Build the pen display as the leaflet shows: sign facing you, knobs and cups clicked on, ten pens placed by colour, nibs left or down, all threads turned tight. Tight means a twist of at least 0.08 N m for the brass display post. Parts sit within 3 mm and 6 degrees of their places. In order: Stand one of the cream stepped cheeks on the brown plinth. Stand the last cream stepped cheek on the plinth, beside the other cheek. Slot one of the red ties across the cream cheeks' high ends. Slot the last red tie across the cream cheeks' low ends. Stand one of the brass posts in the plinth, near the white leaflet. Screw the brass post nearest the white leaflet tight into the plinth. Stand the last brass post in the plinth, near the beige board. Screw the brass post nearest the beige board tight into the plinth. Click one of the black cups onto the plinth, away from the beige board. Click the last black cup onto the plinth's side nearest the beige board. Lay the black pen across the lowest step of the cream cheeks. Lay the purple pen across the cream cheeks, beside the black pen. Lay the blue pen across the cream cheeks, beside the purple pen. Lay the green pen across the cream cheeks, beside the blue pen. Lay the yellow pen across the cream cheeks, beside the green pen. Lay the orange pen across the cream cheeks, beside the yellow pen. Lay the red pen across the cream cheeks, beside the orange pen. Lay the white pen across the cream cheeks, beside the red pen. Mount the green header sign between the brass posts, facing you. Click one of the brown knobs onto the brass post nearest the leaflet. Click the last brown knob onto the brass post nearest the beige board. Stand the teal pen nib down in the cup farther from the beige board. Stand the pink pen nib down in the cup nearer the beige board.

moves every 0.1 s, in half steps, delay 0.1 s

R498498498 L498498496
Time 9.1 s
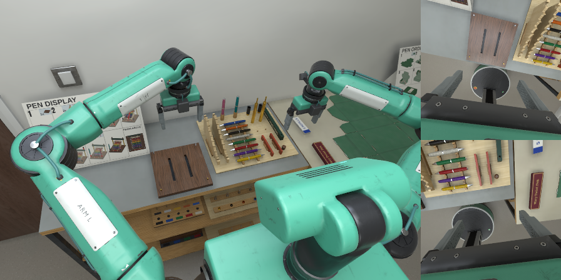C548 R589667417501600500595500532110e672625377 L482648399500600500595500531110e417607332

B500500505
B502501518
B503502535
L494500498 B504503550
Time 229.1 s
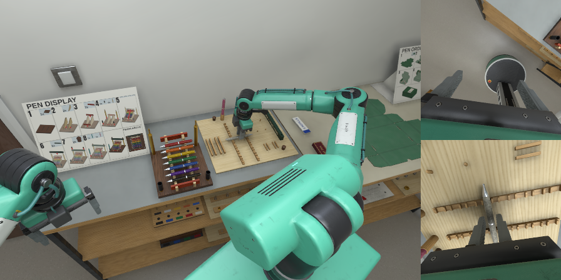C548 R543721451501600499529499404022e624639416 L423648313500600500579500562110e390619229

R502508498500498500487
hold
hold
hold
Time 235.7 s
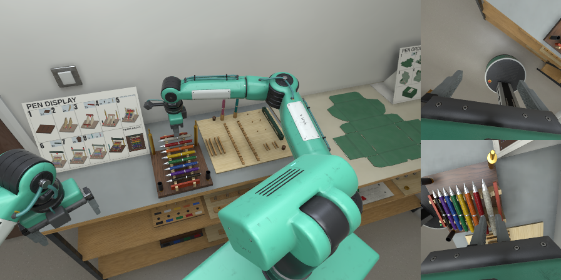C548 R473690427500600500476500597018e565631423 L423648312500600500579500562110e390619229

R596460538500536500500e582486505
R602478542498538500500e586496503
R602486542498540500500e586500499
R602492542500540500500e586502495
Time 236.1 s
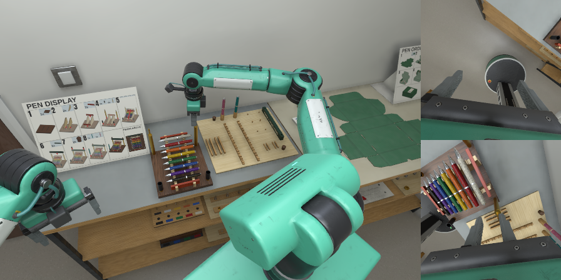C548 R492682436500600500502500600032e583627423 L423648312500600500579500562110e390619229

R600498542500538500500e584504491
R600502542500538498500
R600504540500538498500
R600506542500538500500
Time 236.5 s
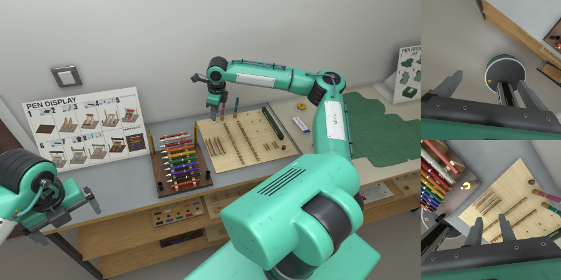C548 R510682444500600500527500596032e601627422 L423648312500600500579500562110e390619229

R602508542500538500500
R602512540500538500500e567514479
R600514540500538498500e561510478
R600516542500538498500
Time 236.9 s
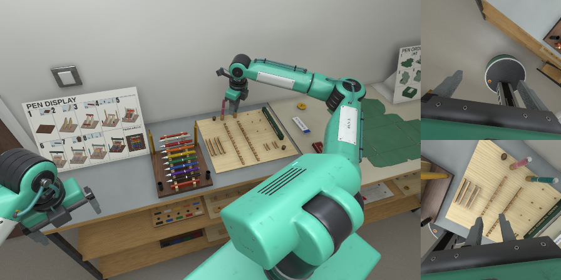C548 R534684454500600500555500583032e618631418 L423648313500600500579500562110e390619229

R600520542500540500500
R600522540500540500500
R602524540500538500500
R600526540502538500500
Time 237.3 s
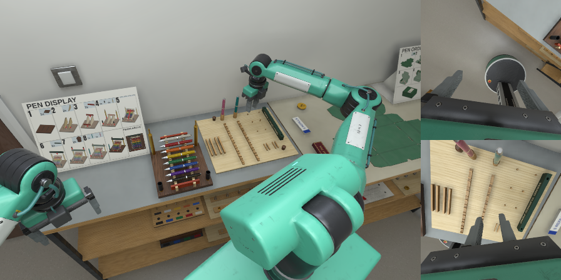C548 R555689464500600499577500564032e631635412 L423648313500600500579500562110e390619229

R598530540502538498500e535512479
R598536540500538498500e531508479
R590538539500534500500
R577542531500530500500
